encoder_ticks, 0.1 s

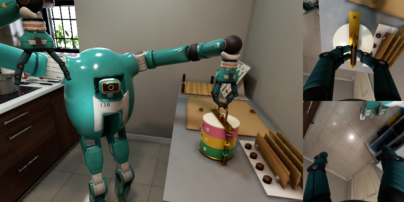R joints 109 95 -56 119 128 -113 -31, 288 -301 357, 0 0 -100, 0 100 0, 126, tips 0 -75 146, 12 74 147, -12 74 147. L joints 99 63 -71 66 -82 100 82, 565 319 236, 3 0 -100, 56 83 1, 10, tips 0 14 145, 12 -13 146, -12 -12 147. Torso joints 481. Base. Camera 992 -353 519, -76 54 -36, 57 82 3
3285,3130,1412,3400,3510,767,1694,126,0,-75,146,12,74,147,-12,74,147,3177,2762,1237,2804,1118,3182,2984,10,0,14,145,12,-13,146,-12,-12,147,481,0,0,2048

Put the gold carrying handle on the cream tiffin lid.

3285,3129,1412,3400,3510,767,1694,126,0,-75,146,12,74,147,-12,74,147,3177,2763,1237,2804,1118,3182,2984,13,0,16,145,12,-15,147,-12,-15,147,481,0,0,2048
